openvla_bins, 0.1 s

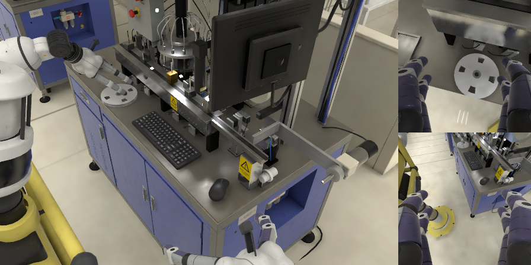R 48 265 834, -32 -4 95, 92 -24 30, 202, tips 29 -117 235, 29 116 235, -29 116 235, -29 -116 235. L -434 -263 1744, 39 28 88, 78 41 -47, 202, tips 29 117 235, 29 -117 235, -29 -117 235, -29 117 235. Camera 1048, 1 -75 -66

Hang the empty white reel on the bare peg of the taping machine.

128 128 128 128 128 128 255 128 128 128 128 128 128 128 128 128 128 128 128 128 128 128 128 128 128 255 128 128 128 128 128 128 128 128 128 128 128 128
